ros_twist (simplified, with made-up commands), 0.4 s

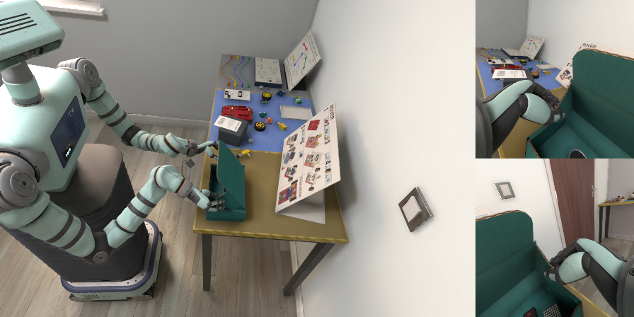R 554 -111 926, 79 32 -53, 37 -93 0, 0, tips 14 31 104, 18 45 106, 3 43 104. L 562 82 925, 76 -39 -52, -46 -89 -1, 1, tips 14 -33 104, 18 -48 106, 4 -45 105. Base. Camera 520 -601 1691, 10 66 -74, 99 -5 9

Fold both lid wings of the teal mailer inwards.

right_twist: {linear: {x: -0.021, y: 0.001, z: -0.040}, angular: {x: 0.00, y: 0.00, z: 0.00}}
right_gripper: {position: 0.000}
right_thumb: {thumb_x: -0.004, thumb_y: 0.000, thumb_z: -0.001}
right_index: {index_x: 0.000, index_y: 0.000, index_z: 0.000}
right_middle: {middle_x: 0.002, middle_y: -0.001, middle_z: -0.002}
left_twist: {linear: {x: -0.019, y: 0.001, z: -0.042}, angular: {x: 0.00, y: 0.00, z: 0.00}}
left_gripper: {position: 0.000}
left_thumb: {thumb_x: 0.000, thumb_y: 0.000, thumb_z: 0.000}
left_index: {index_x: 0.000, index_y: 0.000, index_z: 0.000}
left_middle: {middle_x: 0.000, middle_y: 0.000, middle_z: 0.000}
cmd_vel: {linear: {x: 0.000, y: 0.000}, angular: {z: 0.000}}
